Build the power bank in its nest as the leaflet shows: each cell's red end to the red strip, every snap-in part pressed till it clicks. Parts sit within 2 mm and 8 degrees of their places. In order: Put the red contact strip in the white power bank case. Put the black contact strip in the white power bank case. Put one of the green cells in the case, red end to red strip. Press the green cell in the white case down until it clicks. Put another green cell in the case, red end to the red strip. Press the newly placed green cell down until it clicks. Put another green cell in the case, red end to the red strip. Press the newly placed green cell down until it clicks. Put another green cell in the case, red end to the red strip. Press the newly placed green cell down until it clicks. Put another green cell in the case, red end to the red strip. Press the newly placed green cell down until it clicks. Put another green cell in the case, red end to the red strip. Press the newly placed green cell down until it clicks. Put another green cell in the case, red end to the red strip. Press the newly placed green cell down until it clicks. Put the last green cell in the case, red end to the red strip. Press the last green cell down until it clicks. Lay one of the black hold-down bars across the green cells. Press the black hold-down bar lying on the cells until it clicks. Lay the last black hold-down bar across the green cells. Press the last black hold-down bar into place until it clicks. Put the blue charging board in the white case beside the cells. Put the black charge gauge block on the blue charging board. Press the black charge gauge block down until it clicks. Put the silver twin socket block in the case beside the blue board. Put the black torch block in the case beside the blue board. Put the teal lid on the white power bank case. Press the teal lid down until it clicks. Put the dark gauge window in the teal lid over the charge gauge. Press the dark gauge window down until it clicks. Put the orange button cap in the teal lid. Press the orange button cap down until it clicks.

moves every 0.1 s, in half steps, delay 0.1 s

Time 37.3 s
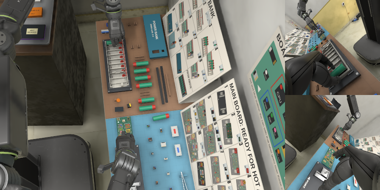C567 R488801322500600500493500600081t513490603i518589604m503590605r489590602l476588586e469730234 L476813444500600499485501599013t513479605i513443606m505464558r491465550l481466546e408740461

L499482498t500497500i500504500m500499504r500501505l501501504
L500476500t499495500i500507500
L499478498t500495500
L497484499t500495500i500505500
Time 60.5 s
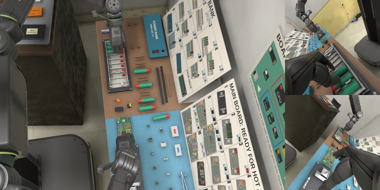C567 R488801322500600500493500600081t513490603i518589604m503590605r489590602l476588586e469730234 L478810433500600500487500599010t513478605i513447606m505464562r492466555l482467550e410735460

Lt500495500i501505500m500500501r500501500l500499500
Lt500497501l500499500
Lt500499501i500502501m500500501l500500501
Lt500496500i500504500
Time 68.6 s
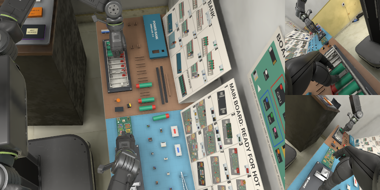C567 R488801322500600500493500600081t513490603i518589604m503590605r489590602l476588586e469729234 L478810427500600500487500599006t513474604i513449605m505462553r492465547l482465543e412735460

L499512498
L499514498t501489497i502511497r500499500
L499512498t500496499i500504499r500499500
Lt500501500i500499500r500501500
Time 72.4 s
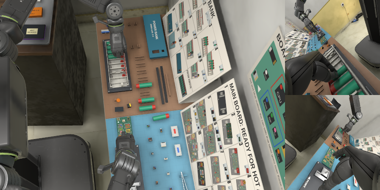C567 R488801322500600500493500600081t513490603i518589604m503590605r489590602l476588586e469730234 L478812427500600500487500599000t512467605i515459605m505463557r492465551l482466546e413736460

L507454488500466500500t501493498
L514468478500444500500t501498499i500499500m500500501r500501501l500500501
L521482470500424500500t500506499i498489501m500500503r500501503l501501502e472490507
L524492466500410500500t500512499i497482501m500500505r500502503l500501503
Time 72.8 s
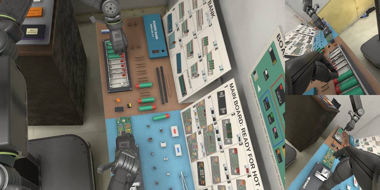C567 R488801322500600500493500600081t513490603i518589604m503590605r489590602l476588586e469730234 L480806426500600500468500595000t512468605i515459605m505463558r492466551l482466546e409734461

L525496464499404498500t500512500i498481501
Re503500501 L526496461499402498500i499489499m500500502r500500502e486502502
L527496458498402496500l500500501
L528496458498402496500i500500499
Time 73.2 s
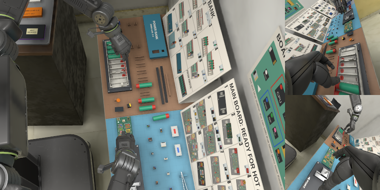C567 R488801322500600500493500600081t513490603i518589604m503590605r489590602l476588586e469730234 L484806421498600501425498566015t512480605i513441605m505463562r492467555l482467549e405733462

L528494458497400495500
L532494460499400494500
L533494462499398494500
L533494462501398493500e589516473
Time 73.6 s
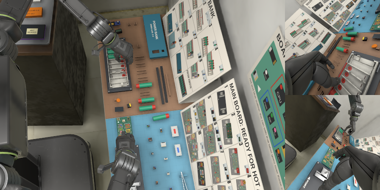C567 R488801322500600500493500600081t513490603i518589604m503590605r489590602l476588586e469729234 L488806414497600500402497518016t512481605i513441605m505464562r492466555l482467550e408734461

L533494462502398495500e604514463
L530496461502398495500e615508454
L530496461501398497500e626494440
L528498460502400499500
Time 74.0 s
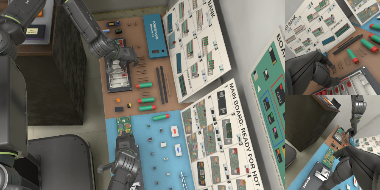C567 R488801322500600500493500600081t513490603i518589604m503590605r489590602l476588586e469730234 L493805408499600499407499463016t512481605i513441605m505464562r492466555l482467550e422736456

Re499500503 L528498460503400501500e649418393
L527498463503400501500e644392371
L529494468506398499500e631386353
L529490473506398499500e606412352
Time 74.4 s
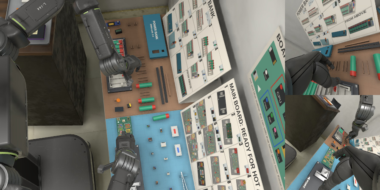C567 R488801322500600500493500600081t513490603i518589604m503590605r489590602l476588586e469730234 L498806402499600497439497420016t512481605i513441605m505464562r492466555l482467550e444728442

L528492471506398499500e585436357
L526498470504404500500e568466370
L524506471503414501500e554486386
L517520476503438501500e541506409
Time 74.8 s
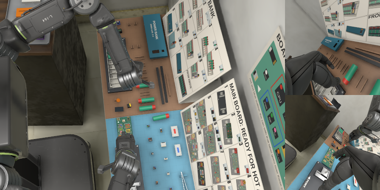C567 R488801322500600500493500600081t513490603i518589604m503590605r489590602l476588586e469730234 L502806397500600499490499401016t512481605i513441605m505464562r492466555l482467550e459716420

L510530484500460500500e528516438
L503526492
hold
hold
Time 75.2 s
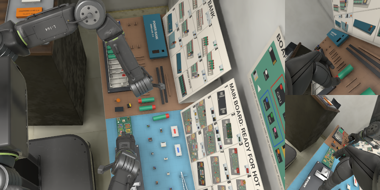C567 R488801322500600500493500600081t513490603i518589604m503590605r489590602l476588586e469730234 L504810394500600500512500401016t512481605i513441605m505464562r492466555l482467550e464717409

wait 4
L499500503
hold
hold
hold
L509498505500498500500
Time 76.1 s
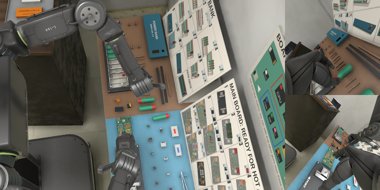C567 R488801322500600500493500600081t513490603i518589604m503590605r489590602l476588586e469730234 L504811395500600500513500401016t512481605i513441605m505464562r492466555l482467550e464718408

L516498506
L518498505502496499500
L512502503502498499500
L505512502
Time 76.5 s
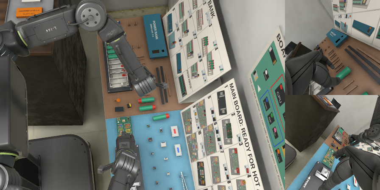C567 R488801322500600500493500600081t513490603i518589604m503590605r489590602l476588586e469730234 L507810395500600500514500401016t512481605i513441605m505464562r492466555l482467550e464719408

L501526502500500500500
L499534503
L498536501t500496500i500501501
L498530501t500494500i500503501
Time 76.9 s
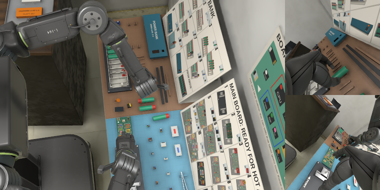C567 R488801322500600500493500600081t513490603i518589604m503590605r489590602l476588586e469730234 L508815395500600500514500401015t512480605i513441605m505464562r492466555l482467550e465723407

L498520501t500494500i500504500
Lt500495500i500506500
Lt500500499i500507500
hold
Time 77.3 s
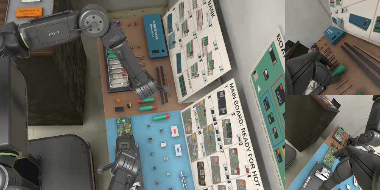C567 R488801322500600500493500600081t513490603i518589604m503590605r489590602l476588586e469730234 L508818395500600500514500401009t513476605i513446606m505464562r492466555l482467550e466725406

Lt500501500i501507500
Lt501494499i501505498
Lt501488497i502510496m500500498r499500498l500500499
Lt502482495i503514494m500500497l501500498
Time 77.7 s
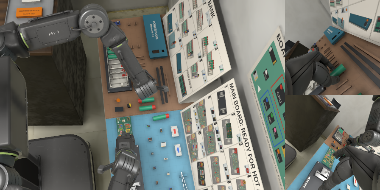C567 R488801322500600500493500600081t513490603i518589604m503590605r489590602l476588586e469730234 L508818396500600500514500401008t513477605i513450606m505464562r492466555l482467550e466725406

Lr500500497
Lm500500497l501499498
Lm500500497r500500498l501500498
L498496501r500500498l500500498
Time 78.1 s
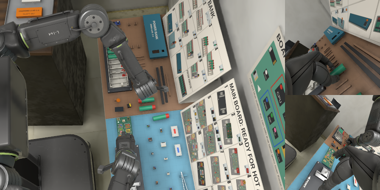C567 R488801322500600500493500600081t513490603i518589604m503590605r489590602l476588586e469730234 L508818395500600500514500401006t513475604i515450606m505463558r492466552l483467547e466725406

L498478501m500500497r500500498l500500498
L496456502500502500500
L493434503500510500500m500500498r500500498l500500498e488448512
L490424507500524500500
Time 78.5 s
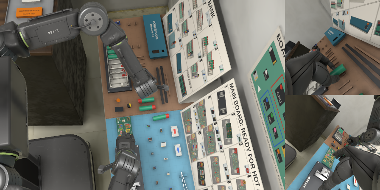C567 R488801322500600500493500600081t513490603i518589604m503590605r489590602l476588586e469730234 L508814396500600500514500401006t513475604i515450606m505463555r492467550l482467545e465723407

L482438513500546500500t503485495m500499498r500499498l500499498
L476460520500568500500
L470480525500584500500
L467492529500594500500e452474581
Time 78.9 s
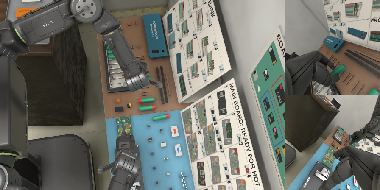C567 R488801322500600500493500600081t513490603i518589604m503590605r489590602l476588586e469730234 L505805398501600500488500401006t513475604i515450606m505462553r492466548l482466543e461713412

L465496528498598501500r499499499l500499500e440500606
L464498526498600501500e425524627
L464498526497600499500e412540631
L465500528497600499500e397556631
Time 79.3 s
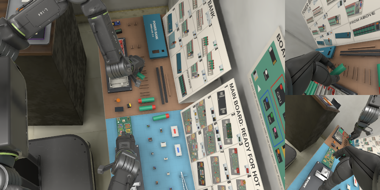C567 R488801322500600500493500600081t513490603i518589604m503590605r489590602l476588586e469730234 L500805402500600500438500421006t513475604i515450606m505462553r491465547l482465543e453710427

L465498528498600496500e381562626
L465498528498600496500e372566612
L465498530498600496500e365562598
L466498532499600498500e369558578
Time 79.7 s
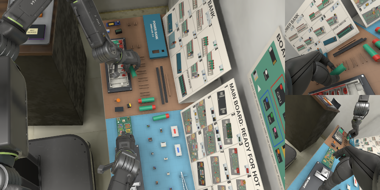C567 R488801322500600500493500600081t513490603i518589604m503590605r489590602l476588586e469730234 L495805406499600499406499466006t513475604i515450606m505462553r491465547l482465543e436719447

L465500532497600499500e380546560
L466500532497600499500e398532542
L468498531497598499500e424526526
L471498532496596497500t503485495r500499499e442524517
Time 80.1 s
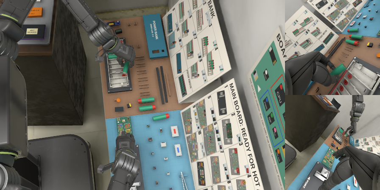C567 R488801322500600500493500600081t513490603i518589604m503590605r489590602l476588586e469729234 L489805411497600499402498520006t513475604i515449606m505462553r491465547l482465543e417727458

L473496531496596497500e455526513
L474496530495596498500e477530509
L472496529496598500500e495524503
L470494525494600501500e513518498
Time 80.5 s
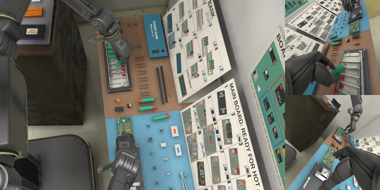C567 R488801322500600500493500600081t513490603i518589604m503590605r489590602l476588586e469730234 L484805417497600501430497572006t514475604i515449606m505462553r491464547l482465543e408732461

L471500523494598501500e528512493
L472508520494592501500
L478522515496572500500
L485532510496550502500
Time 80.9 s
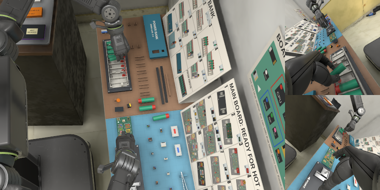C567 R488801322500600500493500600081t513490603i518589604m503590605r489590602l476588586e469730234 L480806421497600500469499595006t515475604i515449606m505462553r491464547l482465543e410733461

L491528504
hold
L496506500500504500500
hold
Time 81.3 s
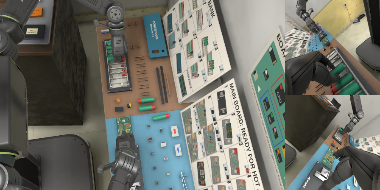C567 R488801322500600500493500600081t513490603i518589604m503590605r489590602l476588586e469730234 L479810422496600499485500599006t515475604i515449606m505462553r491464547l482465543e414735459

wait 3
L499498498
hold
L500498496
hold
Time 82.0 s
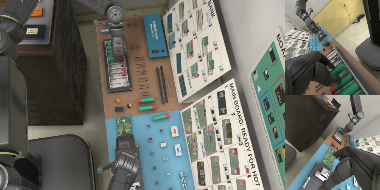C567 R488801322500600500493500600081t513490603i518589604m503590605r489590602l476588586e469730234 L479810422496600499485500599006t515475604i515449606m505462553r491464547l482465543e414735459

hold
hold
hold
L499498498500506500500
L499498498500510500500
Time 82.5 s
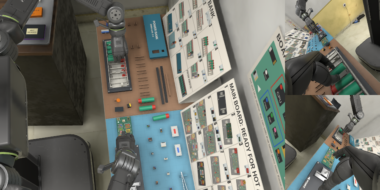C567 R488801322500600500493500600081t513490603i518589604m503590605r489590602l476588586e469730234 L479810421496600499485500599006t515475604i515449606m505462553r491464547l482465543e415735459

L497500499
L497504499
L497512499
L497516499t502489497i500512496
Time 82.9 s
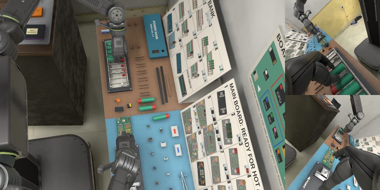C567 R488801322500600500493500600081t513490603i518589604m503590605r489590602l476588586e469730234 L479811421496600499490500599006t515475604i515449606m505462553r491464547l482465543e416736459

L499514498t501496499i500504499
Lt500501500i500499500
L497504499501500502500i501499500
Lt499503500i500499499
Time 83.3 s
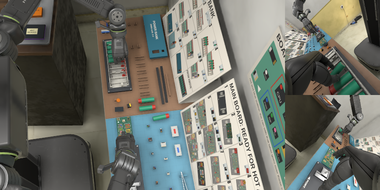C567 R488801322500600500493500600081t513490603i518589604m503590605r489590602l476588586e469730234 L479813421496600499490500599008t515475604i515447606m505462553r491464547l482465543e417736459

Lt499504500i500499499
L498500501t500506500i501498499
Lt500507501i501498500
L498498501499500498500t500508501
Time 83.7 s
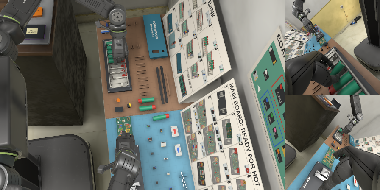C567 R488801322500600500493500600081t513490603i518589604m503590605r489590602l476588586e469730234 L479813421495600500490500599009t515475603i515445605m505462553r491464547l482465543e417737459

L498490501500500496500t500509501
L497482504501500493500t497503502i497501500m500501509r500502509l501503507
L497478504501500493500t497499501i497504500
L496478502501500493500t498497501
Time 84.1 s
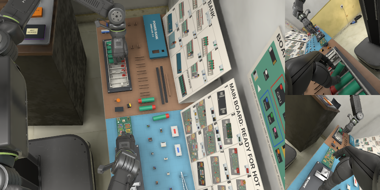C567 R488801322500600500493500600081t513490603i518589604m503590605r489590602l476588586e469730234 L479812422498600500490500599013t514479604i514444606m506464557r491466551l482467546e416736459

Lt500494500i500506500l500500502
L497490499t500495500
Lt500495499i501506499
Lt500498500i500503500
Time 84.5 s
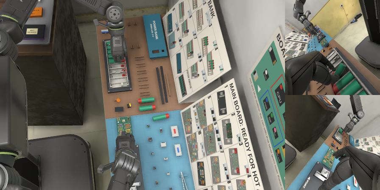C567 R488801322500600500493500600081t513490603i518589604m503590605r489590602l476588586e469730234 L479809422500600500490500599004t513473605i513450606m505463562r491466556l482468550e414736460

Lt500495500i501505500
hold
Lt500495500i501505500
L499500498t500495500
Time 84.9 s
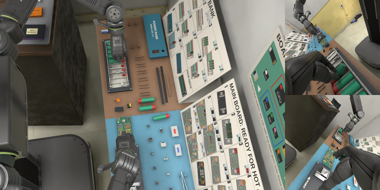C567 R488801322500600500493500600081t513490603i518589604m503590605r489590602l476588586e469730234 L479809422500600500490500599000t513468605i514455606m505463562r491466556l482467550e413735460

L499508498t500498499i500503499
L499516498t501492497i501509497m500500499r500500499l500500499
L497522499t501486494i502514494m500500497r500500497l501500498
L497526499t500494498i501506498
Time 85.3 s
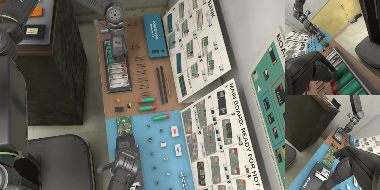C567 R488801322500600500493500600081t513490603i518589604m503590605r489590602l476588586e469730234 L479811422500600500490500599000t513465604i515457605m505463561r491466555l482467549e414736459

Lt501492498i501508497m500500497l501500498
Lm500500497r500500498l500500498
L498512501
Lm500500499r500499498l500499499
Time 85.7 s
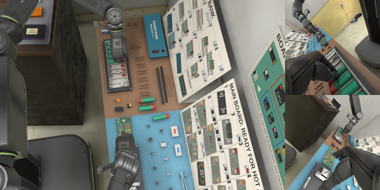C567 R487801322500600500493500600081t513490603i518589604m503590605r489590602l476588586e469730234 L479812422500600500489500599000t512465604i515457605m505463557r491466552l482467547e415737459

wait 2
L498490501e498494501
L500470500500498500500e495486503
L505456493498484501500e485480505
L507454483499466498500i501509497l500500499
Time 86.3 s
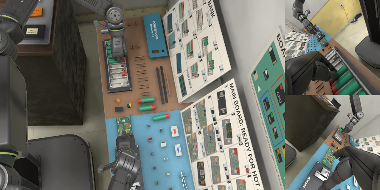C567 R488801322500600500493500600081t513490603i518589604m503590605r489590602l476588586e469730234 L479810422500600500489500599000t512465604i515457605m506463557r492465551l482467546e414736459

L514466469499442498500t501498499i500503499m500500501r500500501l500500501
L519480460500424500500t500508500i498492500m500500504r500500502
L525492455500410500500t500514500i497482501m500500505l500500503
L529496453499404498500t500513500i498483500r500500502
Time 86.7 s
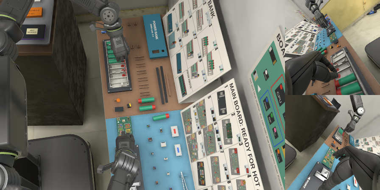C567 R488801322500600500493500600081t513490603i518589604m503590605r489590602l476588586e469730234 L482806418499600501459499591000t512469604i514455606m506464559r492465552l482467547e410734461

Re503500501 L529496450499402498500i499490500r500500502e504496498
L528494447496402497500t500504500i500497499l500500501e517504499
Re501504502 L529494444497402495500e530514492
L531496445497400495500r500501501
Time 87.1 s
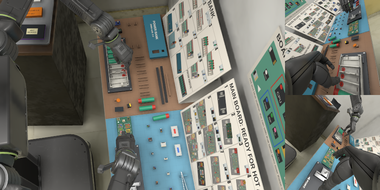C567 R488801322500600500493500600081t513490603i518589604m503590605r489590602l476588586e469730234 L486806410497600501418497557015t512480605i513441605m506463562r492465554l482467549e410733461

L535494448499400494500
L536494450499398494500
L534494450499398494500
L533494449501398493500e612520446
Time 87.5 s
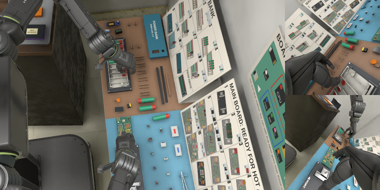C567 R488801322500600500493500600081t513490603i518589604m503590605r489590602l476588586e469730234 L491806402498600500400498506016t512480605i513441605m506463562r492466555l482467549e419736458

L530496448502398495500e627504428
L530498446501398497500e643464405
Re504498503 L529500449502400499500e651414375
L530498452504400498500e645386349
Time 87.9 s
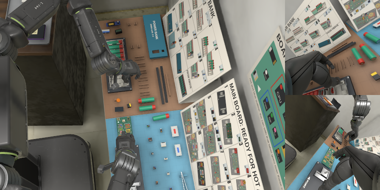C567 R488801322500600500493500600081t513490603i518589604m503590605r489590602l476588586e469729234 L496806393499600497415498447016t512480605i513441605m506463562r492466555l482467549e443734443

L530494457506398499500e625386334
L531492458506398499500e599408331
L529490459504398500500e575432338
L528494458504398500500e559458345
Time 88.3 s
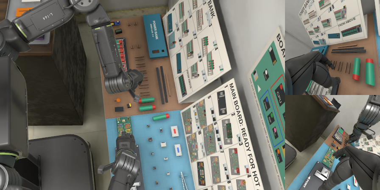C567 R488801322500600500493500600081t513490603i518589604m503590605r489590602l476588586e469729234 L501806386500600499449499414016t512480605i513441605m506463562r492466555l482467549e457721425

L528500456502404499500e545480359
L526508457502414499500e535502374
L519520465500434500500e525518404
L511530477500456500500
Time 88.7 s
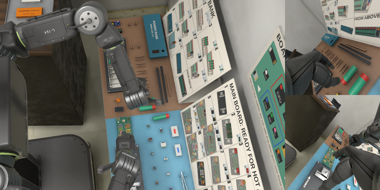C567 R488801322500600500493500600081t513490603i518589604m503590605r489590602l476588586e469729234 L505807380500600500499500400016t512480605i513441605m506463562r492466555l482467549e465716402

L504526489
hold
hold
hold
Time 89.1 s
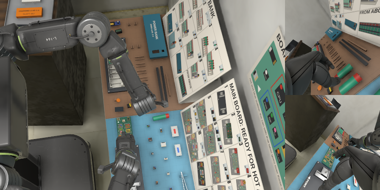C567 R488801322500600500493500600081t513490603i518589604m503590605r489590602l476588586e469729234 L507810378500600500513500401016t512480605i513441605m506463562r492466555l482467549e467719394

hold
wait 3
L495500504
hold
hold
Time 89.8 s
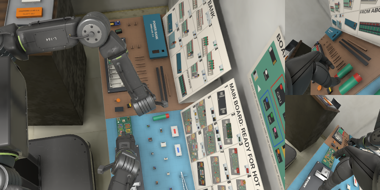C567 R488801322500600500493500600081t513490603i518589604m503590605r489590602l476588586e469729234 L506811378500600500513500401016t512480605i513441605m506463562r492466555l482467549e467719394

hold
hold
L511498504500498500500
L521498508
L521498508500498500500e504512489
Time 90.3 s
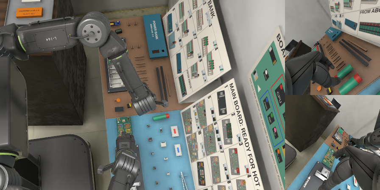C567 R488801322500600500493500600081t513490603i518589604m503590605r489590602l476588586e469729234 L507811378500600500513500401016t512480605i513441605m506463562r492466555l482467549e467719394

L516500506500498500500e503508488
L506510504
L501522502
L498534501
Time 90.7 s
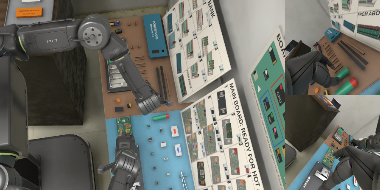C567 R488801322500600500493500600081t513490603i518589604m503590605r489590602l476588586e469729234 L510811379500600500514500401016t512480605i513441605m506463562r492466555l482467549e468721393

L498538501t500496500i500502500l501501501
L498532501t500494500i500504500
L496522502i500504500
L496510502t500495500i500505500
